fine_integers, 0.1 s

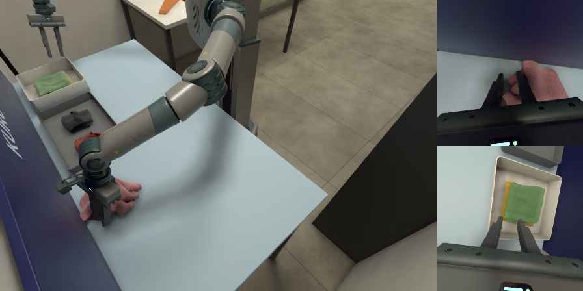R 756 -191 137, 21 28 -94, 93 22 28, 37. L 740 651 24, 31 15 -94, 49 -87 2, 31. Base. Camera 546 1077 765, -28 -55 -79, -89 45 0
75554,-19090,13671,-18726,-24545,-5575,3714,74013,65100,2366,-29305,-7731,-5231,3071,0,0,0

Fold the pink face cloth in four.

75555,-19101,13669,-18720,-24530,-5596,3714,74356,64525,1986,-29307,-7720,-5234,3074,1,-3,-4
